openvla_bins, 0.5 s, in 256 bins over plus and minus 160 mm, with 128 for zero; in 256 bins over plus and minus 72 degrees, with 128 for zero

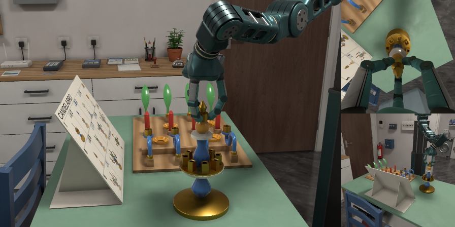R 79 2 962, 1 95 32, 47 28 -84, 21, tips 0 -19 152, 16 9 152, -16 9 152. Base. Camera 571, -1 -95 -32

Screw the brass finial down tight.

129 128 128 128 130 129 13 128 120 132 140 135 135 116 135 136 128 128 128
